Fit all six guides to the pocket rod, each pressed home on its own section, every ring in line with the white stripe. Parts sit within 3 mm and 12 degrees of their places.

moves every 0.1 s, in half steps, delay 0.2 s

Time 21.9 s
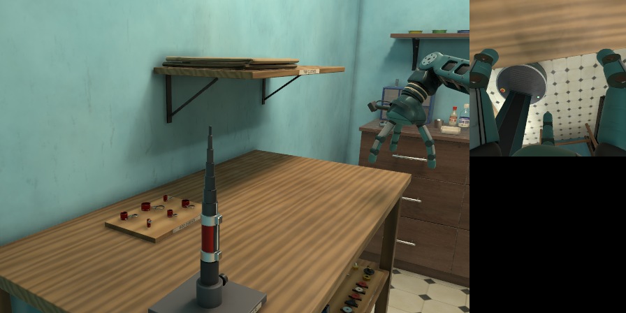C514 R612562510498600507595500532148t500416653i573542653m427542653e641505447

hold
R500500500502496500500t500506500i495497500m505497500
R500498502506490497500t500512500i490494500m510494500
R499496504509482492500t500511500i490494500m510494500
R497492505514472489500t500509500i491495500m509495500
R497490507520462487500t500506500i491495500m509495500
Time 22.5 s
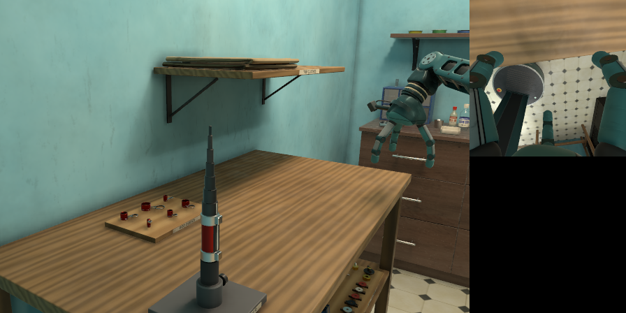C514 R612562511500599510592496539130t500427653i563537653m437537653e640505447

R497490509524456486500t500505500i491495500m509495500
R497490509526452484500t500505500i491495500m509495500
R499490508527450481500t500507500i491495500m509495500
R499492508525450482500t500508500i490494500m510494500
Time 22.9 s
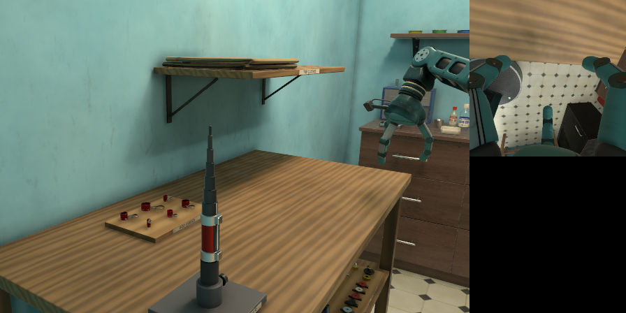C514 R611559513504596527575479563109t500434653i553530653m447530653e638506444

R501492508526450484500t500508500i490494500m510494500
R503492506523450482500t500508500i490494500m510494500
R503494504521450482500t500508500i490494500m510494500
R503494504521450480500t500508500i489494500m511494500
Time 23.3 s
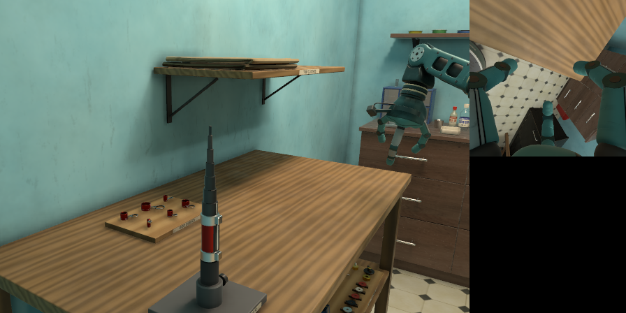C514 R612557515502589546544457579084t500444653i541524653m459524653e637508440

R504496501519450481500t500510500i489494500m511494500
R504494499519450479500t500512500i489493500m511493500
R504496497516448477500t500512500i490494500m510494500
R502498498514448477500t500513499i495497499m506497499
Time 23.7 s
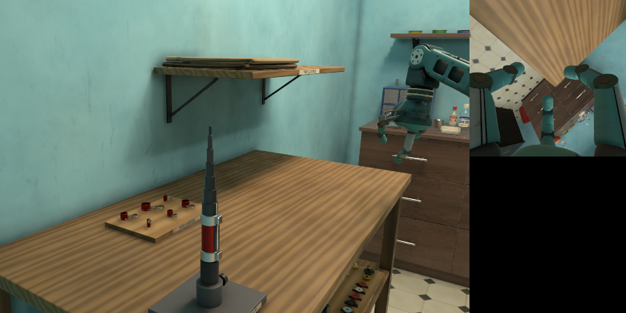C514 R612556516495581558506442581056t500457653i528516653m472516653e637510435

R503500495512448476500t500513499i496498499m504498499
R503498495510448474500t500502499i496498499m503498499
R503500493508448474500t500502499i492495498m508496498
R501502494506450475500t500504500i499500500m501500500
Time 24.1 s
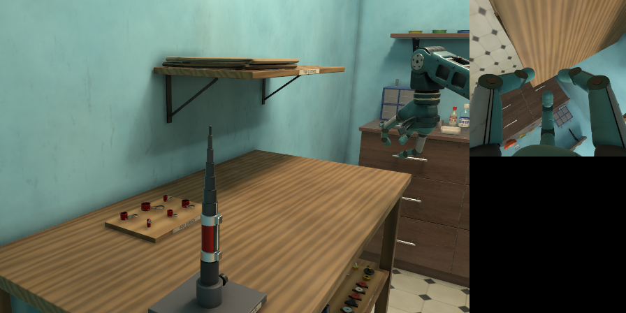C514 R613556515486577562465438570036t500471652i521512652m478512652e638512431

R503502493506450473500t500503501
R503502491506448473500t500503501
R503504491506448473500t500501500i499499500m501499500
R503504491504448473500t500505498i494496498m507496498
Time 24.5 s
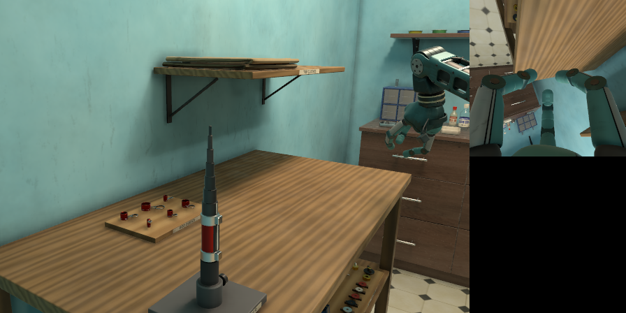C514 R613556513478578558431445547032t500473653i520512652m480512652e638513428

R503502493504450473500t500502500i501501501m499501501
R503502493504450473500i503502501m497502501
R501502494506448473500
R501502494506448473500
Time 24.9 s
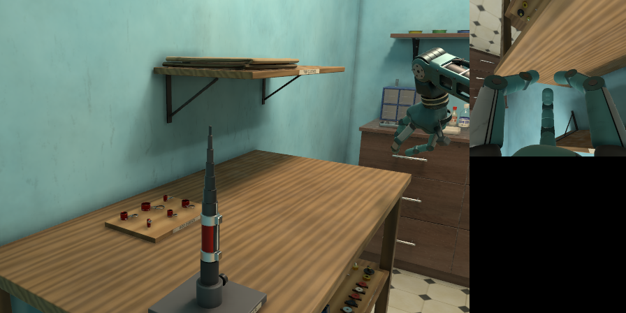C514 R614557512473582551409461515029t500476652i519511652m481511652e639513425

R501502494506450475500
R501502494506450475500
R499500494506448473500
R499500494506448473500
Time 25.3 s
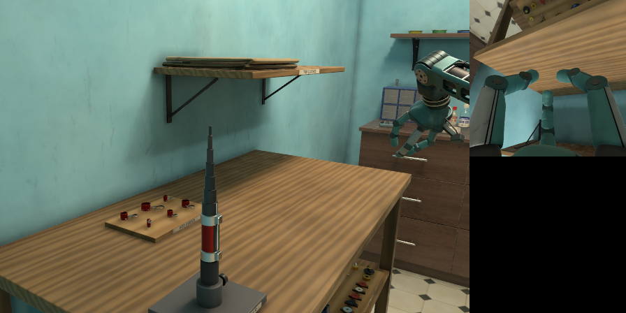C514 R614557510471585543405479478032t500476653i521512653m479512653e640514422

R499500494506450473500
R499500494508450472500
R499500494508450472500
R499500492506450473500
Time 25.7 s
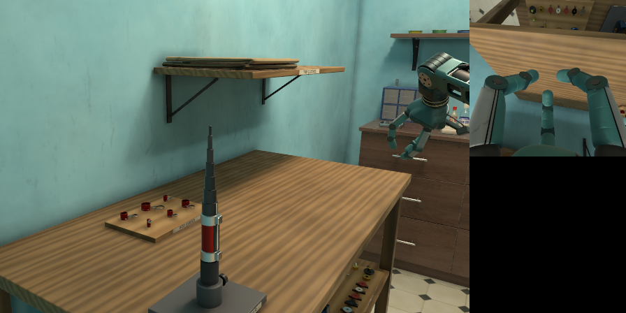C514 R614557509474589537418499443032t500476653i521512653m479512653e641515419

R499500492506450473500
R499502492507450470500
R499502492507450470500
R497500494508454472500
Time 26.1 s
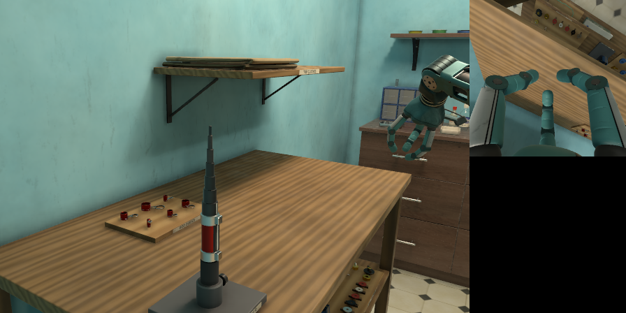C514 R614558507481593532446517418032t500476653i521512653m479512653e643516415

R499502494506460477500
R499502494505468481500
R499500496504478487500
R498500498503488493500
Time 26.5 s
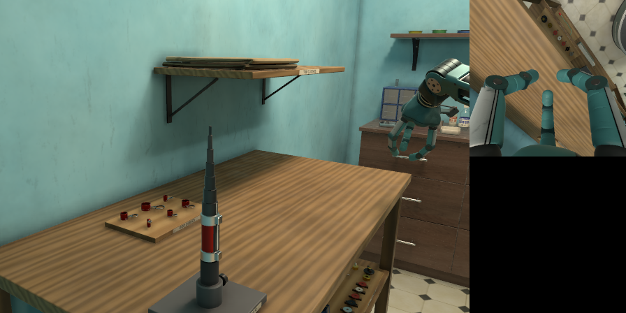C514 R614558506488594532476528407032t500476653i521512653m479512653e644516412

hold
hold
hold
B502500504
B509500515
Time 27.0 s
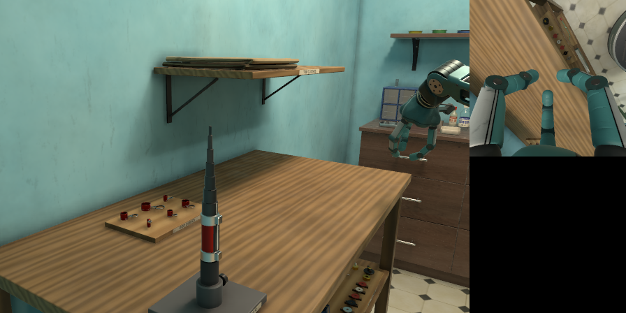C514 R613558506489594532482530406032t500476653i521512653m479512653e644516411

B517500531
R496502503 B526501546
R495504505498498498500 B533502558
R494504503 B538502567
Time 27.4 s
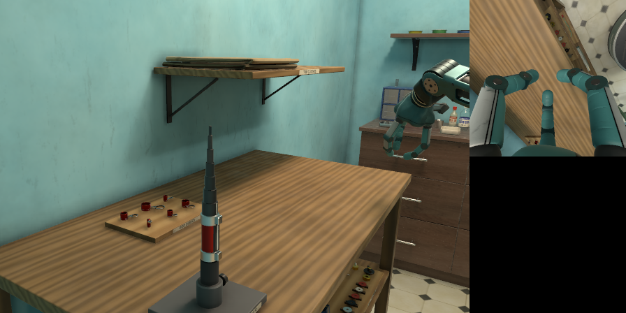C514 R604557506487594532487530406032t500476653i521512653m479512653e639516415

R494502500 B541503571
B542503574
B541503572
B538502566
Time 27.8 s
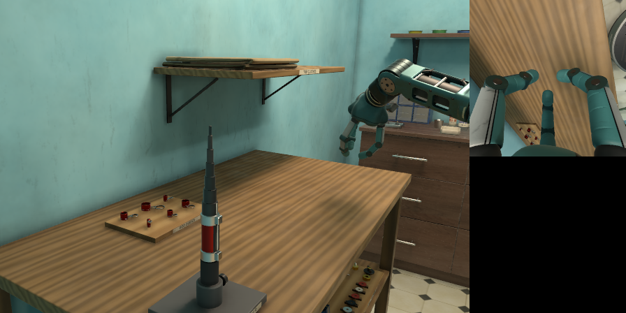C514 R570558506481594528508529405032t500476653i521512653m479512653e623516424

B534502558
B527502548
B520501535
R504498499 B511501518
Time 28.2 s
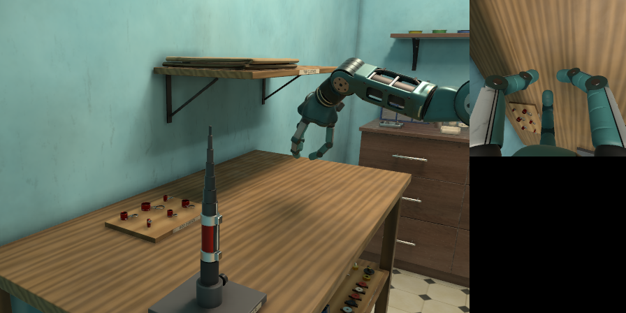C514 R539558500477594524526529408032t500476653i521512653m479512653e608516429

R506496500
hold
R506498500
hold
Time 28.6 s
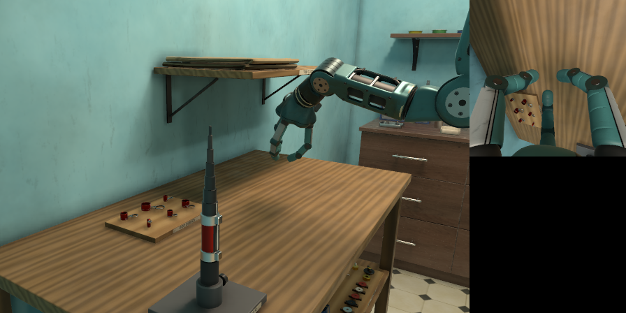C514 R532558497476594523530529409032t500476653i521512653m479512653e605516429

hold
hold
hold
hold
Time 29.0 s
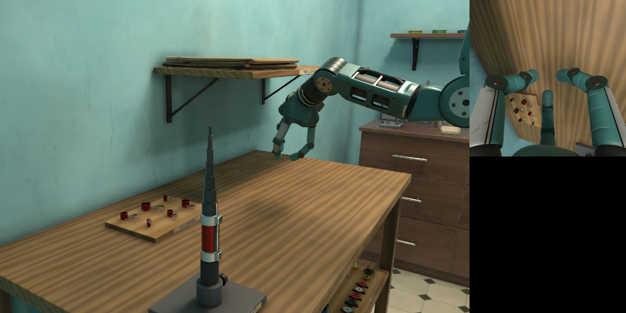C514 R533558497475594523530529409032t500476653i521512653m479512653e605516429

R493502491500498500500 B500500500
R481504481500494500500
R463508466502488501500
R450512455502486501500
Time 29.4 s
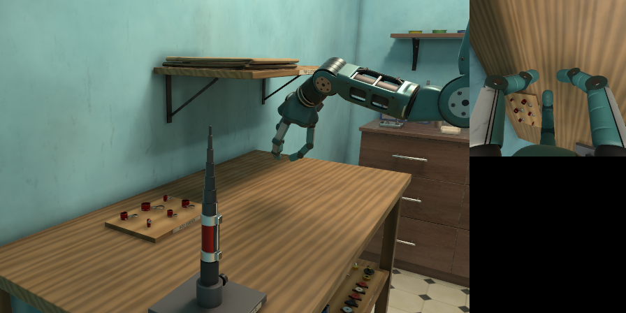C514 R532558496475594522531530410032t500476653i521512653m479512653e605516429

R435514444502482501500
R425512436501478503500
R417506435499478502500
R413500438500478500500
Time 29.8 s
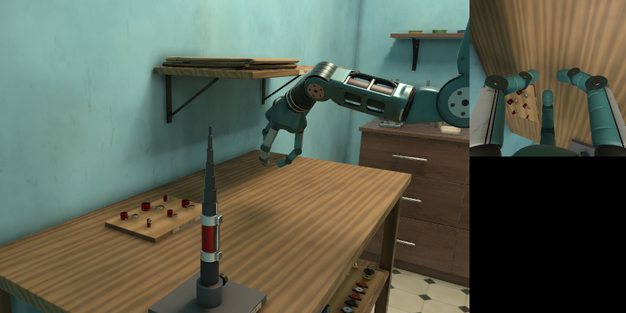C514 R520561486472594521541531414032t500476653i521512653m479512653e601516429

R409490445500478500500
R407482451501480498500
R407470457501480498500
R409458464501480496500
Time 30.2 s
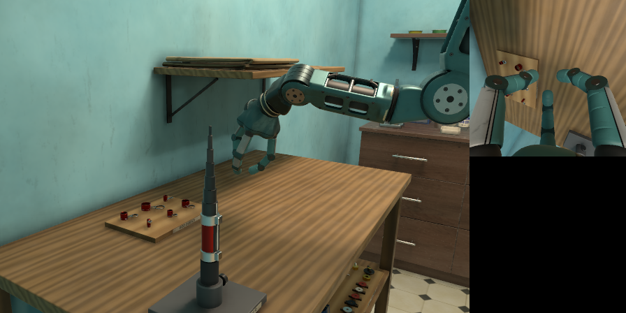C514 R501560473470594517554531422032t500476653i521512653m479512653e589513431

R414446474501482496500
R419436485501482496500
R427426496502484494500
R432416506502486494500
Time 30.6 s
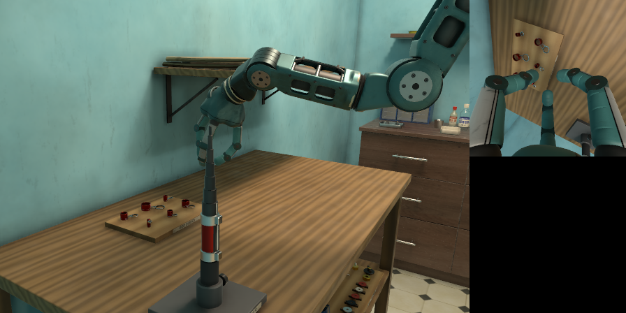C514 R482551466470595514565530431032t500476653i521512653m479512653e573507432

R442410514501486496500
R449408520502486494500
R454406524502486494500
R455404525502486494500
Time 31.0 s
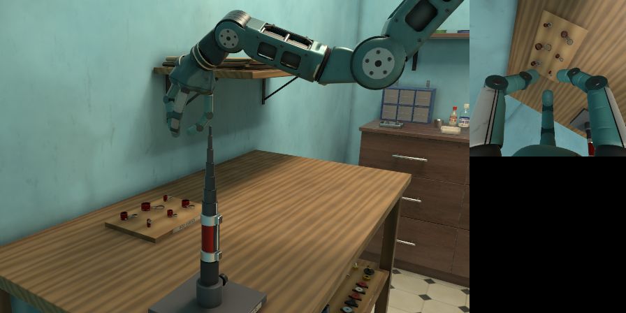C514 R468533467473596512574529439032t500476653i521512653m479512653e558497436

R457406525501486492500
R457408525501486490500
R463416521501488492500
R471426517500490494500
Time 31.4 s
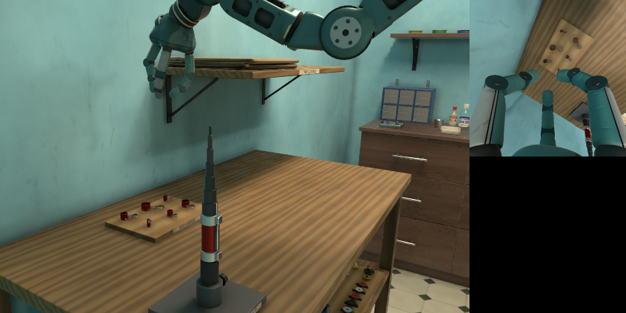C514 R459513473477597510581525447032t500476653i521512653m479512653e545481442

R479448512501492496500
R486464510501494498500
R494484504
hold
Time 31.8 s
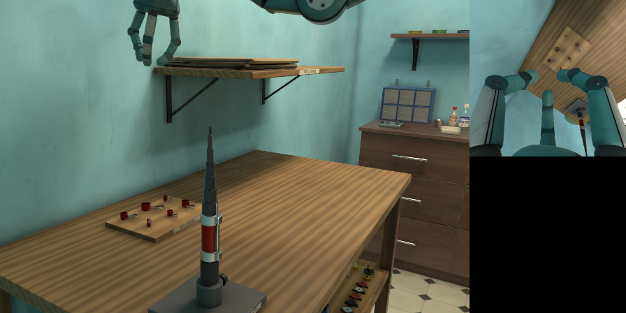C514 R453499476481598510586521454032t500476653i521512653m479512653e538470445

hold
hold
hold
R500504500
R500512500e498510499
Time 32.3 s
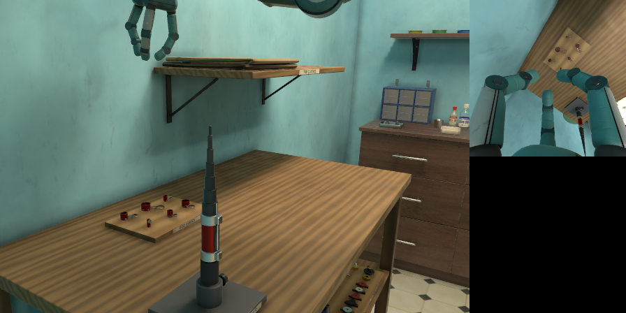C514 R453498476481598509586521454032t500476653i521512653m479512653e538469446

R500522500e498522499
R500530500e498532499
R500536500e498538499
R500544500e500542500
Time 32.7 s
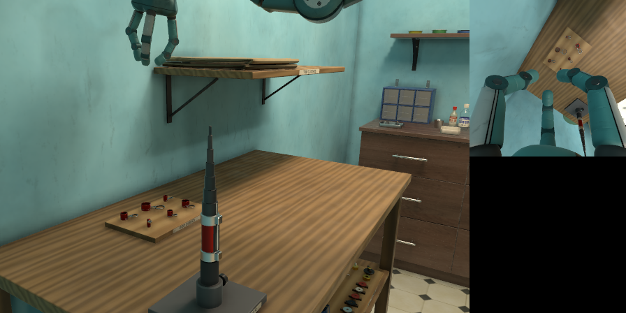C514 R453502476481598509586521454032t500476653i521512653m479512653e538473446

R500552500e501544498
R500548500e501542498
R500542500e500540500
R500538500e498540499
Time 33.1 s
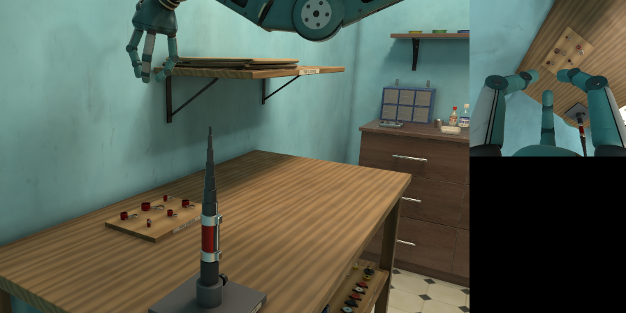C514 R453512476481598509586521454032t500476653i521512653m479512653e538482445

R500540500e498542499
R500542500e498542499
R500540500e498540499
R500542500e500540500
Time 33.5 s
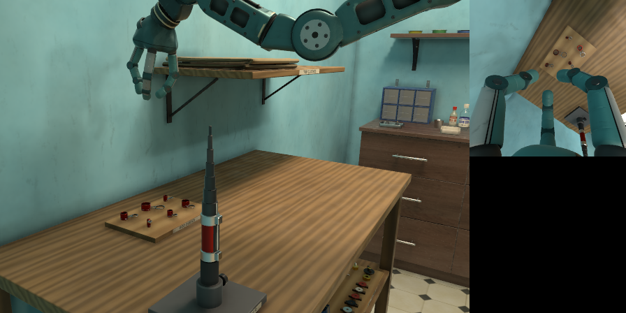C514 R453521476481598509586521454032t500476653i521512653m479512653e538491446

R500540500e500540500
R502540501e500540500
R500538500e500538500
R500538500e498538499
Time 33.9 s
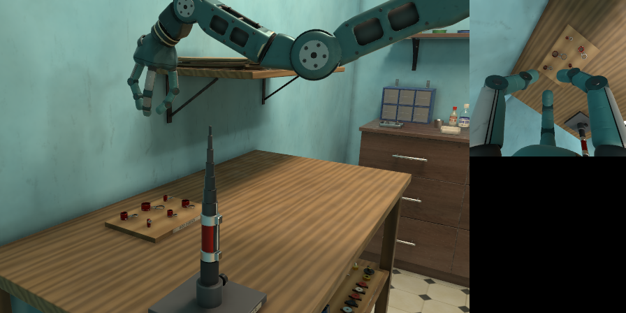C514 R453530476481598509586521454032t500476653i521512653m479512653e538500446

R500538500e498540499
R500542500e500542500
R500542500e500540500
R500540500e500538500
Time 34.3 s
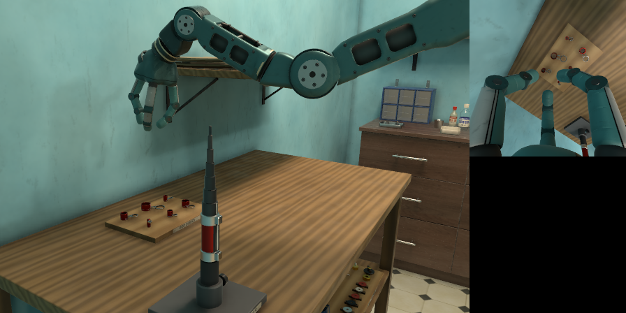C514 R453538476481598509586521454032t500476653i521512653m479512653e538508445

R500536500e498538499
R502538501e498540499
R500538500e498540499
R500542500e500542500
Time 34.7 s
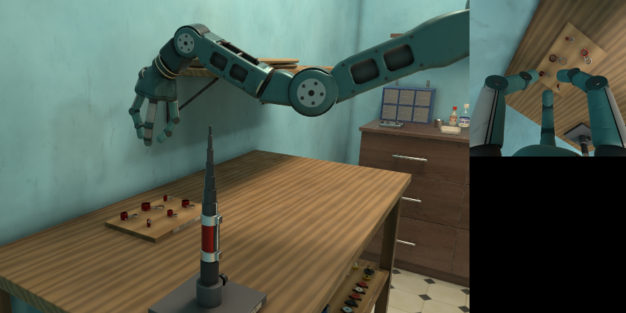C514 R453547476481598509586521454032t500476653i521512653m479512653e538517446

R500540500e498542499
R500544500e500544500
R500544500e500544500
R500542500e500542500
